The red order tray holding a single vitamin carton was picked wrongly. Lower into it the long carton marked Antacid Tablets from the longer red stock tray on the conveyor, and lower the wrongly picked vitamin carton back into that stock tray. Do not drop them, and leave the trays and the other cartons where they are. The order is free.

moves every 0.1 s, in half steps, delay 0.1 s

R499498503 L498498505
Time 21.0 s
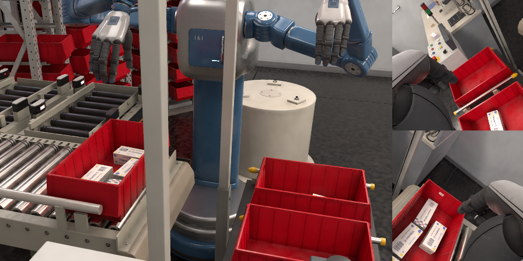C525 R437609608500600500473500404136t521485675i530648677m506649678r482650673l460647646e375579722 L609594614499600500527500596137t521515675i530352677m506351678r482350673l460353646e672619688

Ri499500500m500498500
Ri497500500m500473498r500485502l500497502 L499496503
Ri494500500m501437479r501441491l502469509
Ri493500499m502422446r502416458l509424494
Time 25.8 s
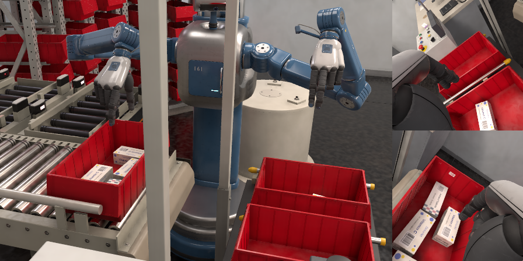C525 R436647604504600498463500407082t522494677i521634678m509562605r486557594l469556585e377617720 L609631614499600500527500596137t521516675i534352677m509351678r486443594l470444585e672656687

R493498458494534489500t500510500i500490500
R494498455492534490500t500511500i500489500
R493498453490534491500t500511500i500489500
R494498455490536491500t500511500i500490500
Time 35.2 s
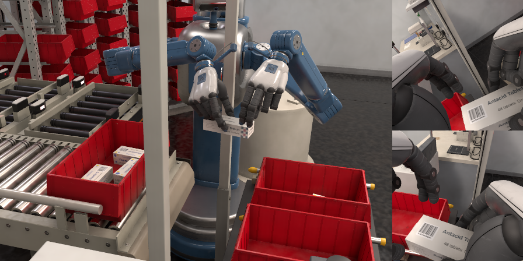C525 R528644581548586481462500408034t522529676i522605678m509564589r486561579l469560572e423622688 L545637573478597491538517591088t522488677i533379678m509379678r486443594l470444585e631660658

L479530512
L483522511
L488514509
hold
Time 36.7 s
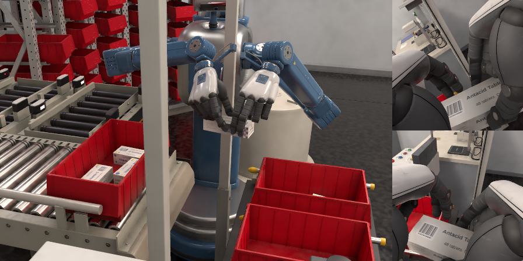C525 R528644581548586480462500407034t522529676i522605678m509564589r486561579l469560572e423623688 L540645576478597491539517591088t522488677i533379678m509379678r486443594l470444585e631665659

Lt500497500i500504500m500504500
Lt500493500i500507500m500508500
Lt500490500i500510500m500510500
Lt500489500i500511500m500511500
Lt500490500i500511500m500511500
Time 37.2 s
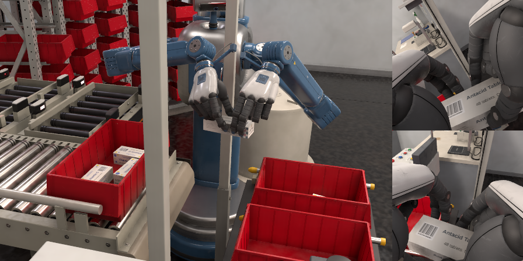C525 R528644581548586480462500407034t522529676i522605678m509564589r486561579l469560572e423623688 L540645576478597491539517591072t522480677i533388678m509388678r486443594l470444585e631665660

Lt500490500i500505500m500505500
Lt500498500i500505500m500505500
Li500501499m500501499
Lt500496499i500504500m500504499r500499497l500500497
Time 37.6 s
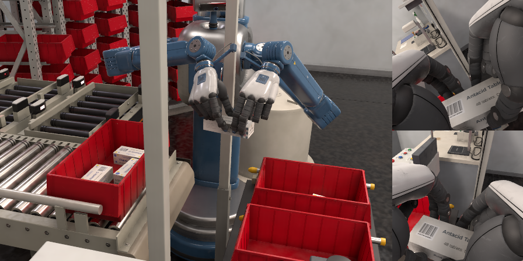C525 R528644581548586480462500407034t522529676i522605678m509564589r486561579l469560572e423623688 L540645576478597491539517591058t522474677i533395678m509395678r486443594l470444585e631665660

Lt500490498i500504499m500505498r500500496l501500496
Lr500500496
Lt500489498i499507499m500507499r500500496l501499496
Lr500500496
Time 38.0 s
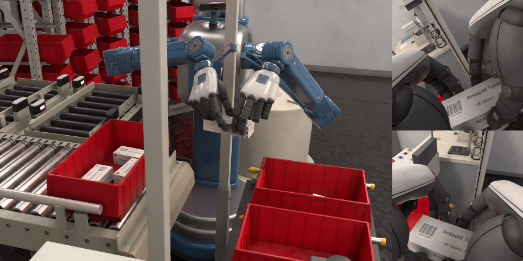C525 R528644581548586480462500407034t522529676i522604678m509564589r486561579l469560572e423623688 L540645576478597491539517591056t522473676i534396678m509395677r486443590l470444581e631665659

Lr500500496l501499497
Rt500509499i501491499 Li500506499r500499496l500499497
Rt500504500i500496500
R497496503t500499500i500501500 Lr499499496l500499497
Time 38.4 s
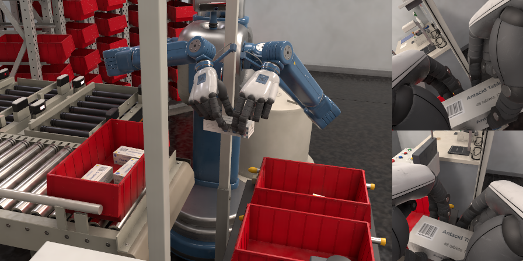C525 R528644581548586480462500407034t522528676i522604678m509564589r486561579l469560572e423623688 L540645576478597491539517591056t522473676i534397678m509396678r486443585l470443577e631665659

hold
R497494503i500501500 Lr499499497l500499497
R495494504t500500499i500501500
Rt500499500i500502500 Lr500498498l500499498
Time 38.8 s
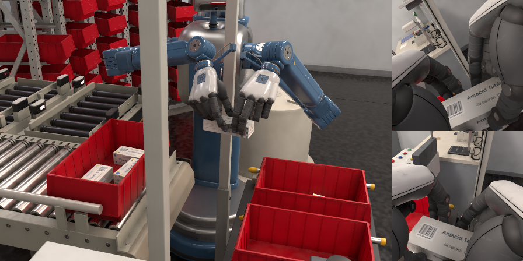C525 R528644581548586480462500407037t522526677i521606678m509564589r486561579l469560572e423622688 L540645576478597491539517591056t522474676i534397678m509396678r486442581l469441574e631665659

Rt500494500i500506500m500499502r500499502l500499502
Rt500490500i500509500m500499508l500500504
Rm500499508r500497508l500498505 Lt501488498r499498499
Rt500495500m500500509r500498505l501497508
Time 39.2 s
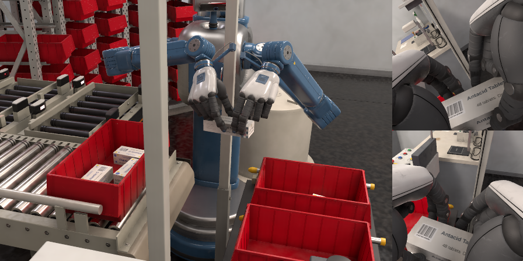C525 R527644581548586480462500407047t522519676i521613678m509563594r486560581l468559575e422622689 L540645576478597491539517591056t521474676i534397678m509396678r486440580l469441572e631665659

Ri500502500m500499508r500498509l501498505
R494492507t499500500m500499507r500499507l501500504 L501496502
R479472512r500499506l501500502 L508496499
R462450518m500500502l500500502 L519496495
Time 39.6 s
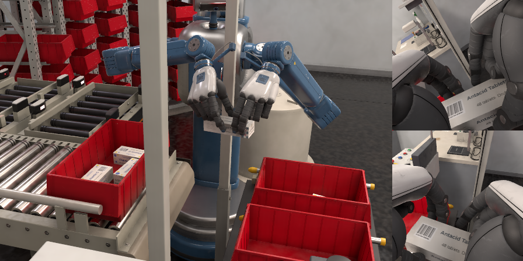C525 R527643581548586480462500407051t521516676i521616678m509562604r486557592l469557582e422622689 L541645575478597491539517591056t522474676i534397678m509396678r485439579l469441572e631665660

R451434523l500499502 L535500491e521498509
R447432524m500500501r500500501 L548506491501504502500
R456442520l501499501 L563520496501512502500
R470460516l501499501 L570534504500520500500
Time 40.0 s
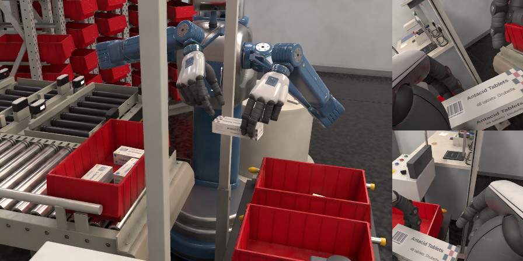C525 R518631585548585480462500408051t521516676i521616678m509562605r486557593l469556584e415617692 L548646573478597491540517590056t522474676i534397678m509396678r485439579l469441572e636665662

R486480507 L573548513500526500500
L573558524503532501500
L572562527503534501500
R500498504 L572564527501532502500
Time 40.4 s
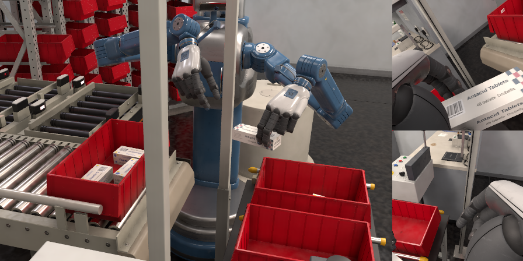C525 R514626586548586480462500407051t521516676i521616678m509562605r486557594l470555585e413614694 L565658577477597496559517579056t522474676i534397678m509396678r485439579l469441572e648670671

L568564528503532501500
L568566528503532501500
R497498503 L565568527502530499500
L560570525502528499500
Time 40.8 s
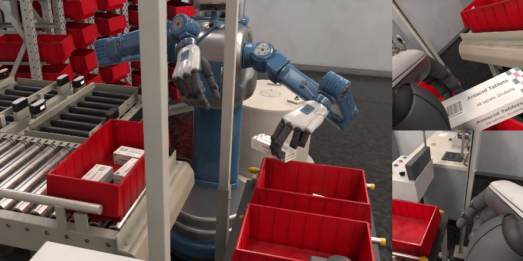C525 R514626587548585480462500407051t521516676i521616678m509562605r486557594l470555585e413614694 L580672582476597501576518563056t522474676i534397678m509396678r485439579l469441572e658676681

L551566522504524499500
L539560518504520500500
L524550512504514499500
L514538508
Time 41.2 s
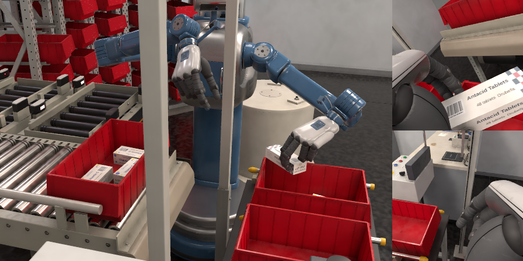C525 R514626587548586480462500407051t521516676i521616678m509562605r486557594l470555585e413614694 L590687586476597505585518550056t522474676i534397678m509396678r485439579l469441572e663680688

L504518505502502499500
hold
Lt502488499
hold
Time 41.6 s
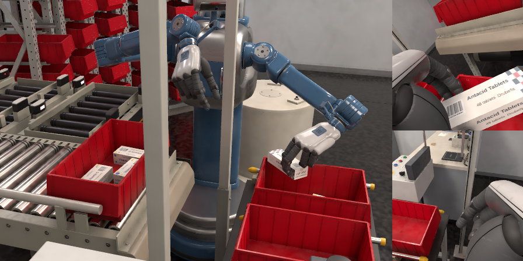C525 R514626587548586480462500407051t521516676i521616678m509562605r486557594l470555585e413615694 L592691586476597506586518548056t522474676i534397678m509396678r485439579l469441572e663682689

L499502503
L503520503
L507542502500498500500
L507568502
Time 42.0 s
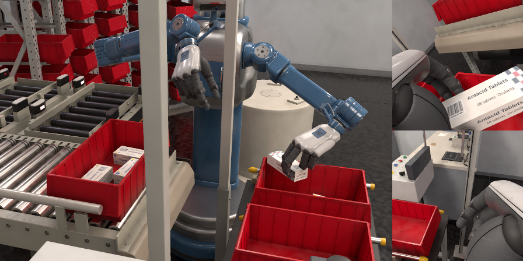C525 R514626587548586480462500407051t521516676i521616678m509562605r486557594l470555585e413614694 L592693586477597506586517548056t523474677i534397678m509397678r485439579l469441572e664683689

L505588502503498501500
L501596504
L500592504
L500576504
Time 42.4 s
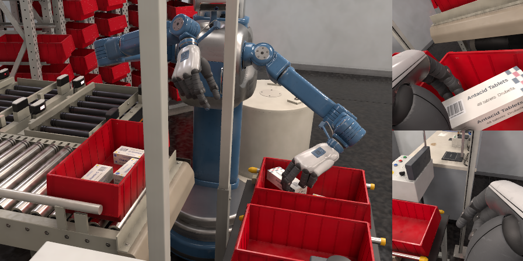C525 R514626587548586480462500407051t521516676i521616678m509562605r486557594l470555585e413615694 L593713586476597508585517550056t523474677i534397678m509397678r485439579l469441572e664689694

L501558502
L499540503
L497530503
L499520503
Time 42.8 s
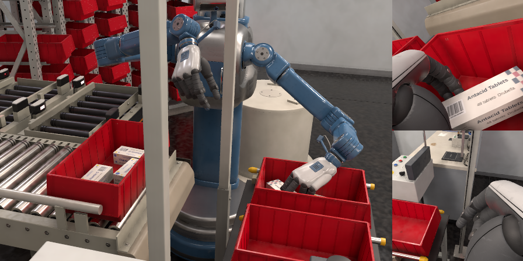C525 R514626587548586480462500407051t521516676i521616678m509562605r486557594l470555585e413614694 L593726586476597508585517550056t523474677i534397678m509397678r485439579l469441572e663694697

L501512502
L501504502
hold
Lt500488498
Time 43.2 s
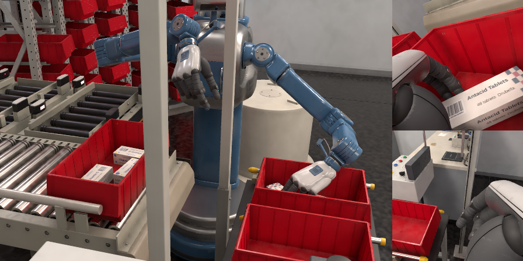C525 R514626587548586480462500407051t521516676i521616678m509562605r486557594l470555585e413614694 L593729586476597507585517550056t523474677i534397678m509397678r485439579l469441572e662696697

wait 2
L497500503
L498502505498498501500
L499496503500500500500
L499496503500500500500
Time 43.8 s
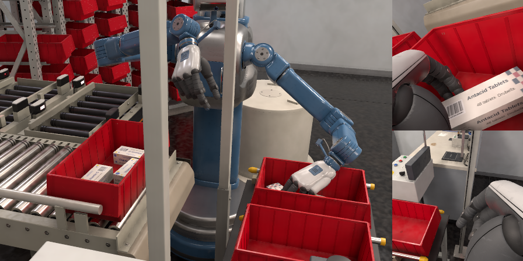C525 R514626587548586480462500407051t521516676i521616678m509562605r486557594l470555585e413614694 L593729586476597507585517550056t522474677i534397678m509397678r485439579l469441572e662696698

hold
hold
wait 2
L497496503t500491499i499504499m500504499
L497494503t500497500i500501500m500501500
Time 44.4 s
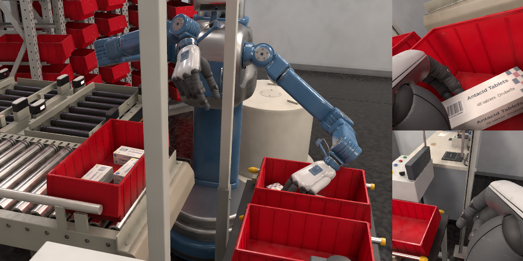C525 R514626587548586480462500407051t521516676i521616678m509562605r486557594l470555585e413614694 L593729586476597507585517550056t522474677i534397678m509397678r485439579l469441572e662696698

Lt500501500i500499500m500499500
L501494502
L499494503i500499500m500499500
L499492503t500501500i500499500m500499500
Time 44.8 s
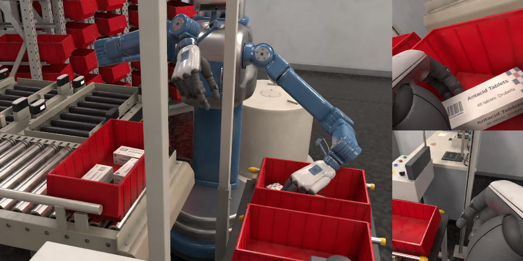C525 R514626587548586480462500407051t521516676i521616678m509562605r486557594l470555585e413614694 L593728586476597507585517550059t522476677i534396678m509395678r485439579l469441572e662696698

Lt500503500i500497500m500497500
Lt500506500i500493500m500492500r500502503l501502503
Li500493500r500501505l500502505
Lt500502500i500495500r501505507l500503508
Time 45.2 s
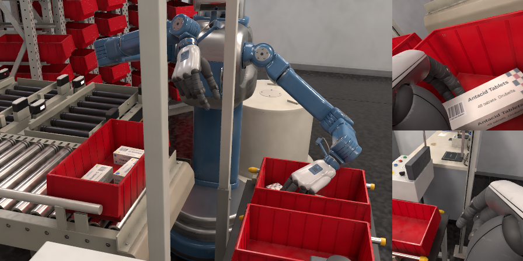C525 R514626587548586480462500407051t521516676i521616678m509562605r486557594l470555585e413614694 L593728586476597507585517550063t522478677i534393678m509393678r485439579l469441572e662696698

L499494503t500499500i500499500m500500499r501502508l500502507
L499480503500498500500t500501500i500497500m500497500r500500505l501500504
L501460502500496500500t500504500i500494500m500495500r500499505l501500502
L505438502499488498500r500500503l501500502
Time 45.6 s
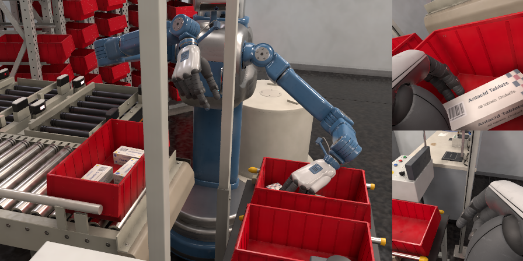C525 R514626587548586480462500407051t521516676i521616678m509562605r486557594l470555585e413615694 L593727586476597507584517551072t522481677i534387678m509387678r486443589l469444581e663695698

L508426504501480497500r500500503
L510432505501472497500r500500502l501500502
L512446504503466497500l501500502
L514460503503462497500
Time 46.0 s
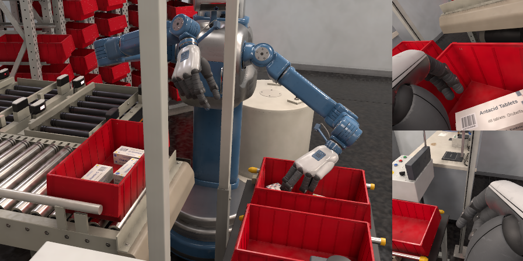C525 R514626587548586480462500407051t521516676i521616678m509562605r486557594l470555585e413614694 L595713586477597504577516562081t522484677i534382678m509382678r486442593l470444583e668690699

L514468503503462497500
L512476504503464497500
L513480501504464499500
L514484503504464499500
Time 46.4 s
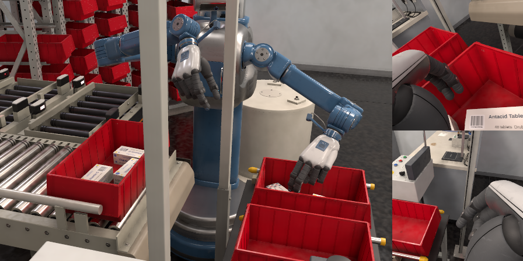C525 R514626587548586480462500407051t521516676i521616678m509562605r486557594l470555585e413615694 L598706586478598501556512582082t522485677i534382678m509382678r486443594l470444585e674684704

L514486503503464497500
L512488504505464496500
L512492504506464498500
L513492501504464499500
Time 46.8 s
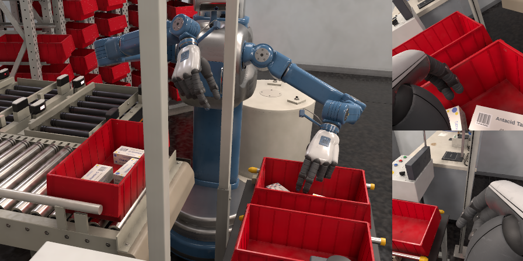C525 R514626587548586480462500407051t521516676i521616678m509562605r486557594l470555585e413615694 L601704586479598499535508593082t522485677i534382678m509382678r486443594l470444585e677681706

L514494503504466499500
L514494503506466498500
L514496503506464498500
L511496502506464498500
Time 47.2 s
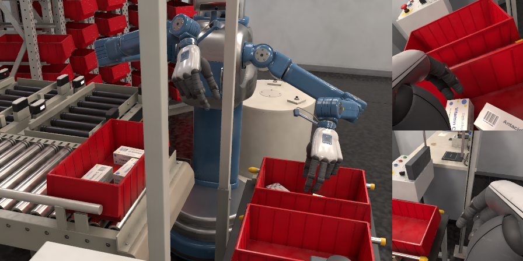C525 R514626587548586480462500407051t521516676i521616678m509562605r486557594l470555585e413615694 L605703586480598497505504600082t522485677i534382678m509382678r486443594l470444585e678680707

L512498504506464500500
L514498503506464500500
L513498501506464500500
L511498502506464500500
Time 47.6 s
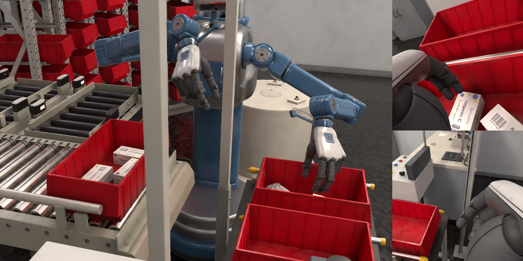C525 R514626587548586480462500407051t521516676i521616678m509562605r486557594l470555585e413615694 L608703586480598495477500597082t522485677i534382678m509382678r486443594l470444585e676681705

L512498504506464500500
L512498504504464500500
L514498503504464500500
L513498501506464500500
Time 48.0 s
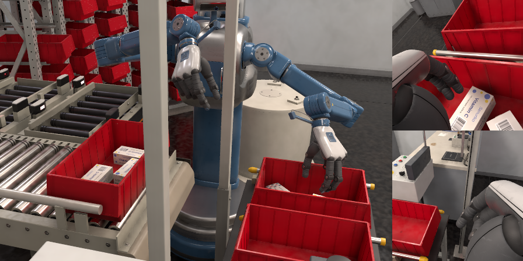C525 R514626587548586480462500407051t521516676i521616678m509562605r486557594l470555585e413615694 L611703586479598493451496587082t522485677i534382678m509382678r486443594l470444585e673684702

L513498501507466502500
L512498504505466502500
L512498504505464502500
L511498502504468500500
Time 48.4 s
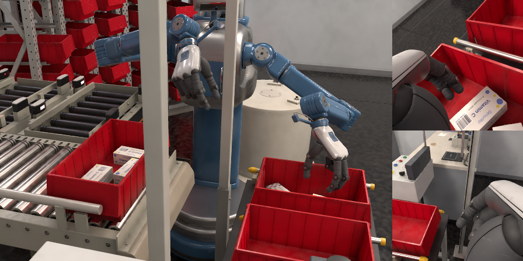C525 R514626587548586480462500407051t521516676i521616678m509562605r486557594l470555585e413614694 L615703586478597490430491571082t522485677i534382678m509382678r486443594l470444585e669687698

L510498503504472500500
L505498502503478501500
L503498503503484501500e486502486
hold
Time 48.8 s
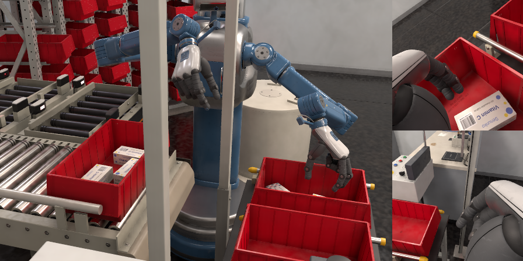C525 R514626587548586480462500407051t521516676i521616678m509562605r486557594l470555585e413614694 L617703586479597487416488553082t522485677i534382678m509382678r486443594l470444585e664689694

hold
hold
L496516500
L492536496
